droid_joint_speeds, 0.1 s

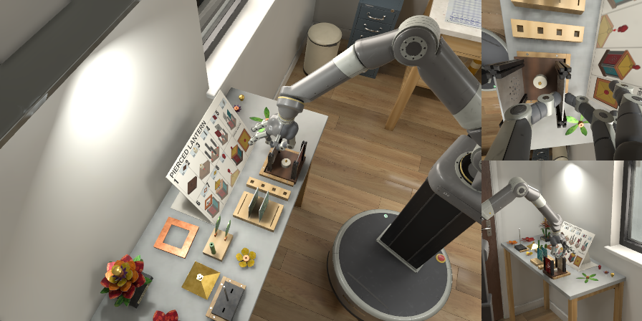R joints 83 50 20 92 -37 39 8, 291 -592 989, 5 -13 -99, 38 -91 14, 4, tips 0 -13 175, 30 94 176, 0 14 178, -30 107 171. Torso joints 930. Base. Camera 937 -63 2154, -36 -41 -84, -72 69 -3

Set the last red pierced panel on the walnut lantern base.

[0.00, 0.00, 0.00, 0.00, 0.00, 0.00, 0.00, 0.91, 0.000, 0.000, 0.000, 0.000, 0.051, -0.039, 0.000, 0.000, 0.000, 0.000, 0.024, -0.020, 0.000, 0.000, 0.000, 0.00]
